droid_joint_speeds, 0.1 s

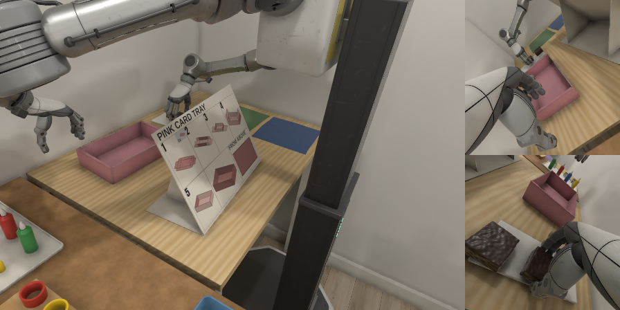R joints 29 27 -30 54 -101 66 91, 585 -171 26, 0 0 -100, 5 100 0, 56, tips 13 15 134, 25 87 136, 7 88 135, -11 86 132. L joints 35 69 -51 93 115 -59 -82, 548 378 172, 6 -5 -100, 5 100 -5, 79, tips 11 -4 134, 25 -98 135, 7 -99 135, -11 -100 131. Torso joints 940. Base. Camera -196 785 630, 40 -74 -54, -86 -51 7

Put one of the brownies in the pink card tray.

[0.00, 0.03, 0.00, 0.07, 0.00, 0.02, 0.06, 0.61, 0.000, 0.000, 0.000, 0.000, 0.000, 0.000, 0.000, 0.000, 0.000, 0.000, 0.000, 0.000, 0.00, 0.00, 0.00, 0.00, 0.00, 0.00, 0.00, 0.24, 0.000, 0.000, 0.000, 0.000, 0.000, 0.000, 0.000, 0.000, 0.000, 0.000, 0.000, 0.000, 0.000, 0.000, 0.000, 0.00]
